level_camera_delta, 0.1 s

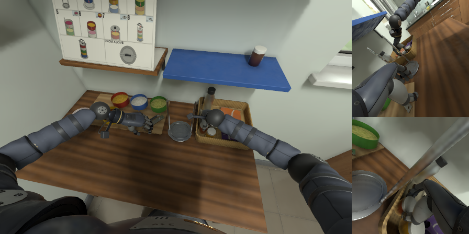R 156 633 444, 0 100 0, 10 0 99, 39, tips 15 13 124, 24 65 125, 7 67 125, -10 43 56, -22 42 51. L -159 584 359, 18 98 3, -97 18 -16, 40, tips 15 -20 125, 21 -75 125, 4 -75 125, -13 -75 122, -28 -77 109. Base. Head 8 52. Camera 697, 0 79 62, 100 0 0

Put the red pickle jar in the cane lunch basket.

R501502500500500500501t500499500i500502500m500502500r500500500l500500500 L500500500500500500501t500500500i500500500m500500500r500500500l500500500 B500500500 E501500
